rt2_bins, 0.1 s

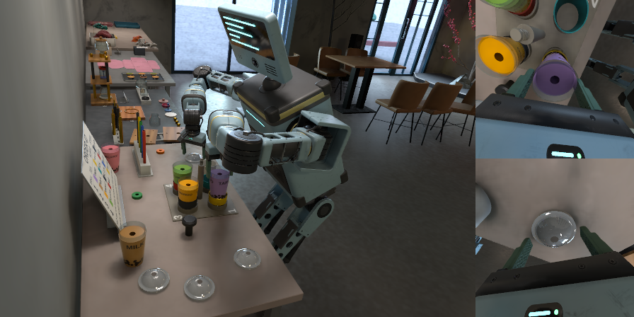R 297 -329 29, -13 -15 -98, 76 -65 -1, 95. L 311 66 149, 0 0 -100, -100 -1 0, 78. Base. Camera 715 1095 784, -37 -81 -46, -93 37 10

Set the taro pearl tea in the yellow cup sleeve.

0 128 128 125 126 128 128 42 128 128 119 128 128 128 84 128 128 128
